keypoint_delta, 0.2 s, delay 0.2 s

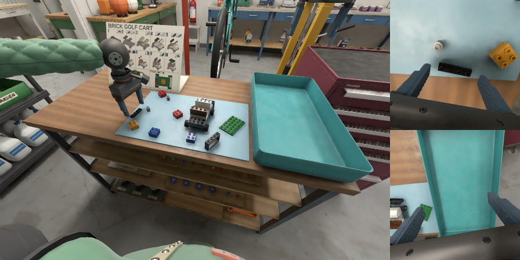R 377 119 556, 0 100 0, 99 0 -11, 110. L -258 375 494, 0 100 0, -39 0 -92, 83. Camera 416, 0 72 69, 100 0 0

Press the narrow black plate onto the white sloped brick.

R500500500 L500517500
